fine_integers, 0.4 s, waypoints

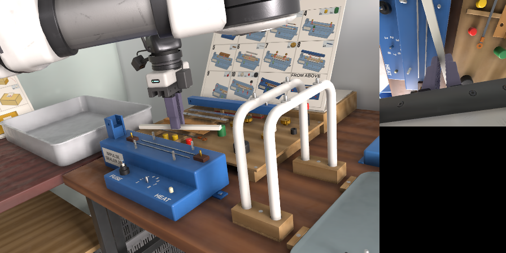R 648 21 86, 0 0 -100, 97 23 0, 11. Base. Camera 113 -473 328, 71 62 -33, 60 -78 -15
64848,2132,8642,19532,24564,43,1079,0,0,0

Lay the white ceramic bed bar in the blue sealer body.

60938,3815,7031,23500,20890,-49,634,-4,-8,-1
